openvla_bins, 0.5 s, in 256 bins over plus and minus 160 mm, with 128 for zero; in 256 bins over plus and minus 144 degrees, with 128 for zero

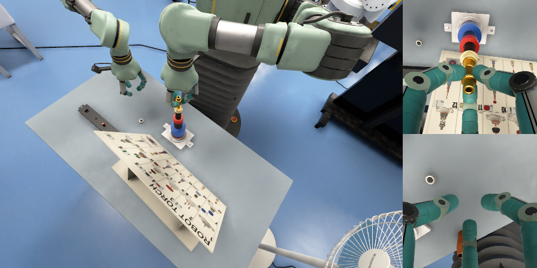R -268 -177 728, -12 42 90, 26 -86 43, 30, tips 0 -23 146, 20 12 147, -19 11 147. L -68 -104 572, -12 42 90, 99 12 8, 11, tips 0 12 146, 11 -8 146, -13 -8 146. Base. Camera 744, 12 -42 -90

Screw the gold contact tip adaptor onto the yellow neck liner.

128 128 128 128 128 128 53 128 128 128 128 128 128 128 128 128 127 132 136 128 128 128 0 128 128 128 128 128 128 129 127 128 128 128 128
